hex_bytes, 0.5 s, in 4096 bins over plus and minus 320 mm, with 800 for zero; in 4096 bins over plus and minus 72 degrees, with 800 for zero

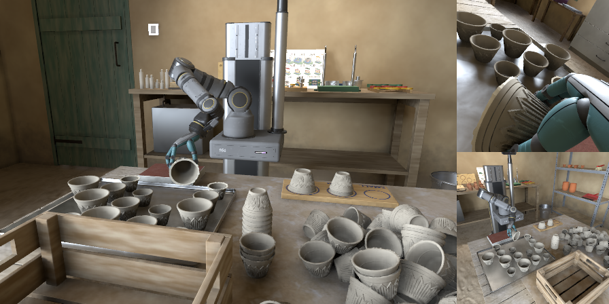R -141 292 951, 6 92 -38, -98 -2 -21, 63, tips 12 2 105, 17 80 107, 3 74 105. Base. Camera 379, 0 25 97, 100 0 0

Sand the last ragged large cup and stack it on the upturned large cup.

69D7D377B7C33C6624682800800800800800800800800800800800800
